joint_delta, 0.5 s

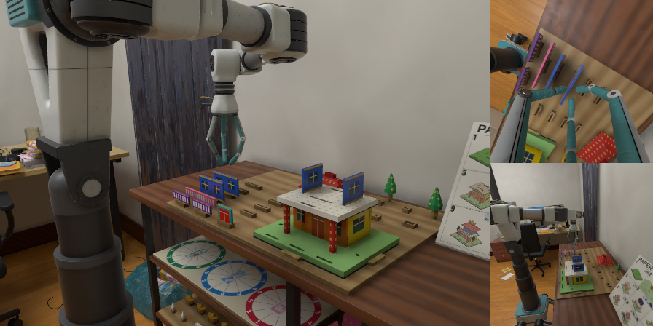R joints 83 -4 -97 62 -91 82 -112, 499 193 127, -4 0 -100, 100 -2 -4, 21, tips 0 -17 200, 15 9 200, -15 8 200. Torso joints 454. Base. Camera -213 -734 432, 63 74 -26, 76 -65 -4

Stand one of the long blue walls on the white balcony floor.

R485494492487490484486501t500501500i500500500m501500500 B500500500
